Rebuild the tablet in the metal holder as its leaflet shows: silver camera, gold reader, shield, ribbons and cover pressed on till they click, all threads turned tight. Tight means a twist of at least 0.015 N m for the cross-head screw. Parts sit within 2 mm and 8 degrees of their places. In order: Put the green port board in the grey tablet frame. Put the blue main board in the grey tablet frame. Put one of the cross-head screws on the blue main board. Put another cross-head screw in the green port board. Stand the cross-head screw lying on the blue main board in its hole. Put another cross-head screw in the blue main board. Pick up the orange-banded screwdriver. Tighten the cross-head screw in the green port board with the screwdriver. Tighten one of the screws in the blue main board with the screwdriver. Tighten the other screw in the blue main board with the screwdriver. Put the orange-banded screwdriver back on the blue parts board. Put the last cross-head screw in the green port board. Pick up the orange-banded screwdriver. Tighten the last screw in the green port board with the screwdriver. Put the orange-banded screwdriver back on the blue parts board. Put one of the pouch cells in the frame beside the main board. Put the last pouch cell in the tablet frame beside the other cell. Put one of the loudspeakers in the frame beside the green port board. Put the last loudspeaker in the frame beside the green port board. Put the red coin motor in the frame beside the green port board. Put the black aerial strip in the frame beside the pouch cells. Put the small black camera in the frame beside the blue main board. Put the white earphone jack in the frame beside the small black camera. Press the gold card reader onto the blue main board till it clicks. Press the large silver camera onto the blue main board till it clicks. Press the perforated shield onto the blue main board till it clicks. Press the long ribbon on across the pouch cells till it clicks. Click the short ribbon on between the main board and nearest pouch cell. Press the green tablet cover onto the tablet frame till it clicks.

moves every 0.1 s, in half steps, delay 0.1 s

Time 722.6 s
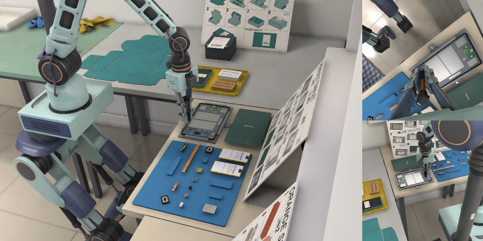C534 R492697544502600497578500563012e431563543

R502512501500608500500e516506532
R503512499500610500500
R503512499500612500500
R503512499499612502500
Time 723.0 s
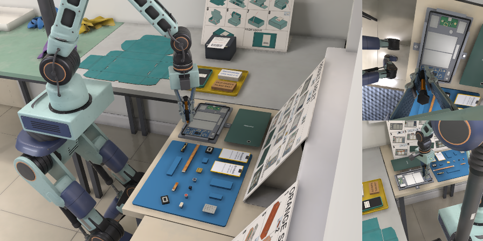C534 R493697544500600497599500486012e433563549

R501512498499610502500
R501512498500610500500
R499512497498610499500
R499512497499610502500
